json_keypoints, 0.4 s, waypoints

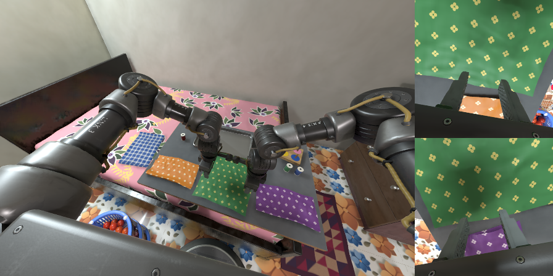R 427 -104 800, 0 0 -100, 98 -18 0, 47. L 461 82 800, 0 0 -100, -98 18 0, 47. Base. Head 12 47. Camera 128 17 1395, 67 14 -73, 21 -98 0
{"right": {"points": [426.8, -104.6, 920.4, 394.1, -98.3, 800.4, 459.9, -110.0, 800.5]}, "left": {"points": [460.6, 82.1, 919.8, 428.1, 88.1, 799.7, 493.9, 76.4, 799.9]}, "base": [0.0, 0.0, 0.000], "head": [0.214, 0.818]}

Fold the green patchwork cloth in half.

{"right": {"points": [427.0, -101.6, 874.3, 393.2, -96.1, 754.5, 459.2, -106.7, 754.1]}, "left": {"points": [455.1, 89.0, 873.6, 422.5, 94.5, 753.5, 488.4, 83.9, 753.7]}}
